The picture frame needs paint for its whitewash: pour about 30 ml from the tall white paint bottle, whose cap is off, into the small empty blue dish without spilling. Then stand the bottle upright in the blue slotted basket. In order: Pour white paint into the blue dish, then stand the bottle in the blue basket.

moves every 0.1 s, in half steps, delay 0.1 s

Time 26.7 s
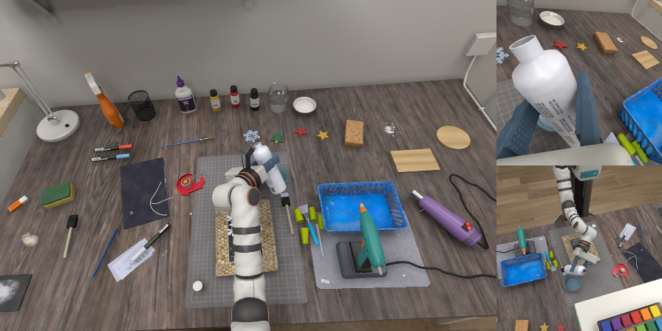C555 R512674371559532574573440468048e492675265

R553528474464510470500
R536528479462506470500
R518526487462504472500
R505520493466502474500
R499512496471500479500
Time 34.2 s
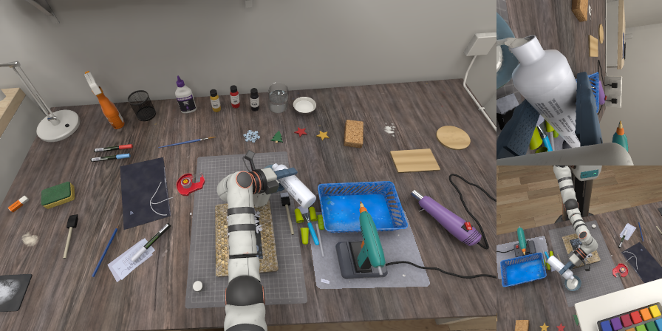C555 R524684366583534544526406524048e489665274

hold
hold
hold
hold
hold
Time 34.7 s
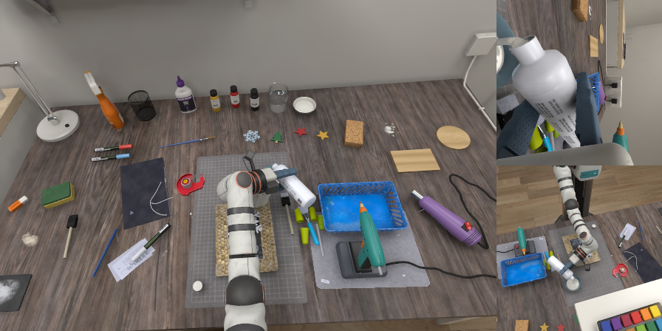C555 R524684366583534544526406524048e489665274

hold
hold
hold
R499496496502500502500
R501498494515500510500
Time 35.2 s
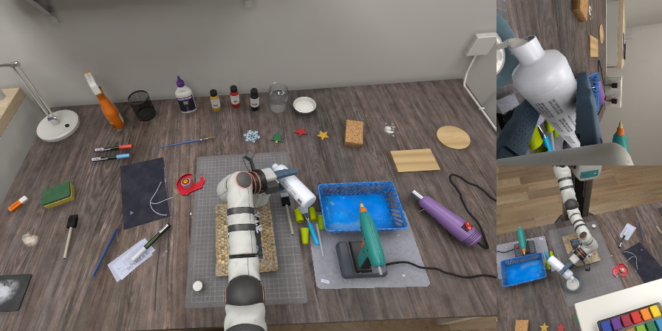C555 R524684366583534544526406524048e489665274

R503500492529500519500
R503498492535500522500
R501494492535500524500
R499486496535500524500
R501478496535500522500
